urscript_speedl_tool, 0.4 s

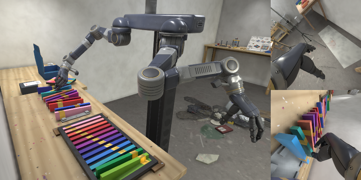R -522 451 1083, -57 68 -46, 63 0 -78, 8, tips 15 31 124, 15 64 125, 7 44 74, -10 40 66, -21 39 59. L 391 372 535, -6 100 1, -60 -4 80, 96, tips 15 12 123, 21 -106 124, 4 -106 125, -13 -107 122, -28 -104 102. Base. Camera 1371, 1 38 92, 100 -3 0

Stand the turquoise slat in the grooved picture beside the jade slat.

speedl(in_tool([0.002, 0.002, 0.001, 0.00, 0.00, 0.00]), a=5) # right
rq_move(235) # right
set_thumb([0.000, 0.000, 0.000]) # right
set_index([0.000, 0.000, 0.000]) # right
set_middle([0.000, 0.000, 0.000]) # right
set_ring([0.000, 0.000, 0.000]) # right
set_little([0.000, 0.000, 0.000]) # right
speedl(in_tool([0.000, 0.000, 0.000, 0.00, 0.00, 0.00]), a=5) # left
rq_move(0) # left
set_thumb([0.000, 0.000, 0.000]) # left
set_index([0.000, 0.000, 0.000]) # left
set_middle([0.000, 0.000, 0.000]) # left
set_ring([0.000, 0.000, 0.000]) # left
set_little([0.000, 0.000, 0.000]) # left
set_base([0.000, 0.000, 0.000])
